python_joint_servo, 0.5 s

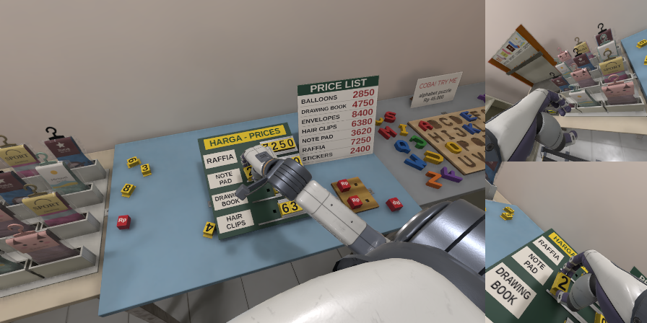R joints -10 29 -6 126 1 -61 30, 489 -289 131, 32 -8 -94, 94 -8 32, 29, tips 15 25 124, 23 69 125, 7 69 125, -10 43 56, -22 42 51. L joints 64 87 -69 127 54 -67 62, 469 390 264, 0 1 -100, -97 -25 0, 37, tips 15 -20 124, 24 -73 125, 6 -73 125, -10 -41 66, -21 -39 59. Torso joints 808. Base. Head -31 49. Camera 116 -39 695, 56 -33 -76, -51 -86 0
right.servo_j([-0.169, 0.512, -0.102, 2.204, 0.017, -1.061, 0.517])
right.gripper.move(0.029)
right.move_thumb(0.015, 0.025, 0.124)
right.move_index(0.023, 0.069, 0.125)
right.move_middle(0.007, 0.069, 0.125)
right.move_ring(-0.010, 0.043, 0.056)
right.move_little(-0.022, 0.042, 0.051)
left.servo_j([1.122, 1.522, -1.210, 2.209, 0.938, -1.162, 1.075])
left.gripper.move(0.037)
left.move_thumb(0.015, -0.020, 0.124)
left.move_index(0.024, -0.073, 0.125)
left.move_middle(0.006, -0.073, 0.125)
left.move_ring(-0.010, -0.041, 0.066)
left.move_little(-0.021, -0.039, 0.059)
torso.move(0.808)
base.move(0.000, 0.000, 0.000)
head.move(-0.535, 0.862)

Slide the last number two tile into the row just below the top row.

right.servo_j([-0.183, 0.449, -0.023, 2.121, -0.059, -1.012, 0.594])
right.gripper.move(0.015)
right.move_thumb(0.016, 0.039, 0.120)
right.move_index(0.023, 0.060, 0.123)
right.move_middle(0.006, 0.060, 0.122)
right.move_ring(-0.011, 0.043, 0.056)
right.move_little(-0.021, 0.041, 0.051)
left.move_thumb(0.015, -0.021, 0.124)
left.move_index(0.024, -0.072, 0.125)
left.move_ring(-0.010, -0.040, 0.065)
left.move_little(-0.021, -0.039, 0.058)
head.move(-0.533, 0.862)
